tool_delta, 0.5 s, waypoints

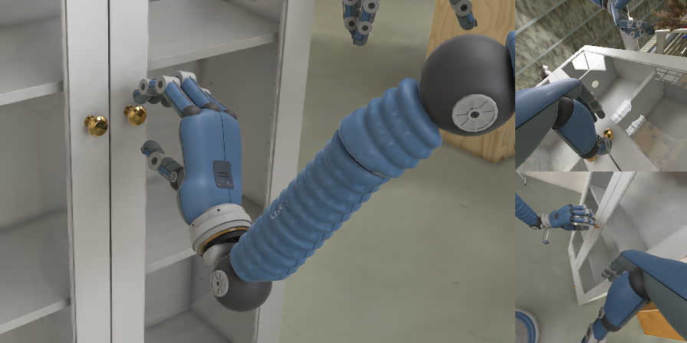R 298 437 1419, 21 98 0, -98 21 1, 154, tips 26 -17 196, 37 167 198, 7 168 200, -22 168 194. L -109 563 1214, -66 9 74, -20 94 -29, 55, tips 27 -35 198, 37 -115 200, 7 -117 199, -22 -114 194. Camera 1618, 3 46 89, 100 -7 0

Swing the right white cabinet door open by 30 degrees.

R500500500t500500500 L501500547500499500482t501485497i500510498m500506498r500502500
